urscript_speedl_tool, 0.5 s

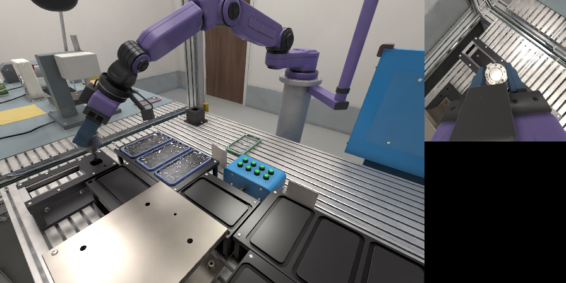R -297 232 427, -64 76 -11, -17 0 99, 47. Camera 387, 0 51 86, 100 0 0

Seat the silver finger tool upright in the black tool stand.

speedl(in_tool([-0.048, 0.004, 0.063, 0.01, 0.03, 0.01]), a=5)
rq_move(155)
